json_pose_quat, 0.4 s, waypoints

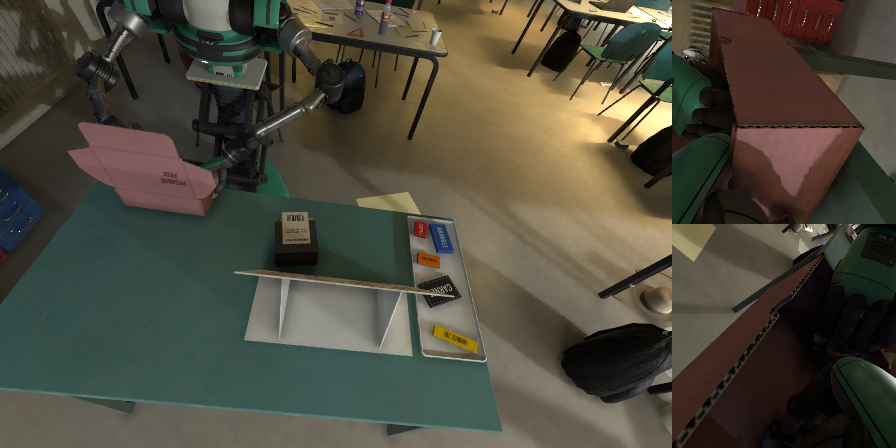R 571 -45 795, 27 3 -96, -6 100 1, 0, tips 9 41 121, 21 39 121, 4 51 126, -12 51 122, -28 53 109. L 574 100 807, 62 0 -78, 1 100 0, 4, tips 15 -41 122, 20 -60 125, 4 -61 125, -13 -60 122, -28 -60 109. Base. Camera 1220 448 1557, -62 6 -78, -7 99 13
{"right": {"position": [0.571, -0.045, 0.795], "rotation": [0.137, -0.031, 0.990, 0.010], "gripper": 0.000, "thumb": [0.009, 0.041, 0.121], "index": [0.021, 0.039, 0.121], "middle": [0.004, 0.051, 0.126], "ring": [-0.012, 0.051, 0.122], "little": [-0.028, 0.053, 0.109]}, "left": {"position": [0.574, 0.100, 0.807], "rotation": [0.331, 0.007, 0.944, 0.000], "gripper": 0.004, "thumb": [0.015, -0.041, 0.122], "index": [0.020, -0.060, 0.125], "middle": [0.004, -0.061, 0.125], "ring": [-0.013, -0.060, 0.122], "little": [-0.028, -0.060, 0.109]}, "base": [0.000, 0.000, 0.000]}

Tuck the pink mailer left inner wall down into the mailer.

{"right": {"position": [0.570, -0.048, 0.782], "rotation": [0.131, -0.031, 0.991, 0.006], "thumb": [0.010, 0.042, 0.121], "index": [0.026, 0.052, 0.127], "middle": [0.003, 0.050, 0.126], "little": [-0.027, 0.054, 0.109]}, "left": {"position": [0.577, 0.109, 0.814], "rotation": [0.323, -0.019, 0.943, -0.076], "gripper": 0.000, "thumb": [0.019, -0.064, 0.111], "index": [0.020, -0.046, 0.119], "middle": [0.004, -0.054, 0.122], "ring": [-0.012, -0.056, 0.120], "little": [-0.027, -0.057, 0.109]}}
